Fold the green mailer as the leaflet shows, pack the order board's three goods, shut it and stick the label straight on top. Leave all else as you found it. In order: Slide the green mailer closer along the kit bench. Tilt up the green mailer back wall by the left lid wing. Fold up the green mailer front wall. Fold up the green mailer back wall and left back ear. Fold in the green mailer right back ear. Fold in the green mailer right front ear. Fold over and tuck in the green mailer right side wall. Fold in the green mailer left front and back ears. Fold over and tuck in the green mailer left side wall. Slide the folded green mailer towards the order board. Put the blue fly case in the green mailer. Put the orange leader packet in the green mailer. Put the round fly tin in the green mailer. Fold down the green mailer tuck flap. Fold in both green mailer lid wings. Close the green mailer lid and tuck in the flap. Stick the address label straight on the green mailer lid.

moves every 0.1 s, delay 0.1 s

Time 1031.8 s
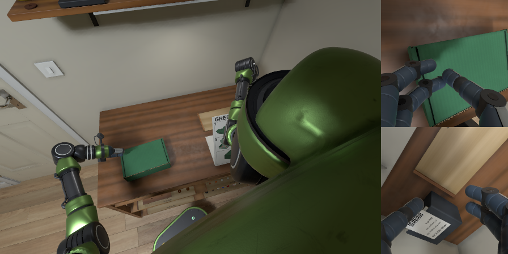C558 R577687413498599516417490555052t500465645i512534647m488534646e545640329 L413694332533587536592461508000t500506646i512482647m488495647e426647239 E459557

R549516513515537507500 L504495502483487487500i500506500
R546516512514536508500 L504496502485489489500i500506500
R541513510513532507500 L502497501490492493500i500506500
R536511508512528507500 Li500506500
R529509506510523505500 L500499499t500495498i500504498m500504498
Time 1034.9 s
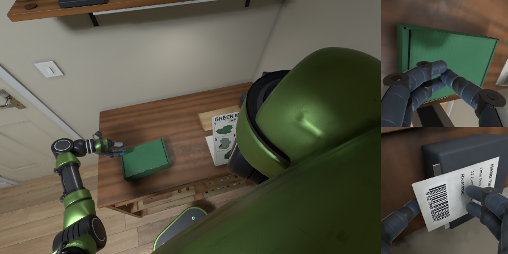C558 R605709426506590544481458589052t500465645i512534647m488534646e564622342 L415692333545587521578450537000t500504644i512494646m488496647e423644243 E459557

hold
R499498499
hold
hold
hold
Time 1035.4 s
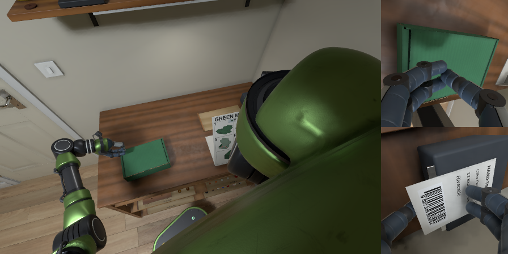C558 R604709427506590544481458589052t500465645i512534647m488534646e564619345 L415692333545587521578450537000t500504644i512494646m488496646e423644242 E459557

R500497497t500502500i500498500m500499500
R500497495t500508499i500494499m500494499
R500497494t500505500i500495500m500495500
R500496494t500504500i500495500m500495500
R500496494t500500501i500500501m500500501
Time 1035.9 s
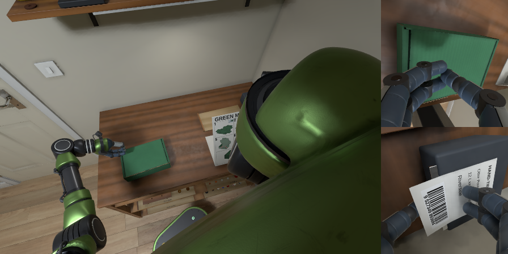C558 R604708426506590544481458589042t500470645i512529646m488530646e564621343 L415692333545587521578450537000t500504644i512494646m488496646e423644242 E459557

R500497494t500506499i500496499m500496499
R501497494t500503500i500497500m500497500
R501497495t500505500i500495500m500495500
R501497495t500504501i500496501m500496501
R500496495t500504500i500495500m500496500
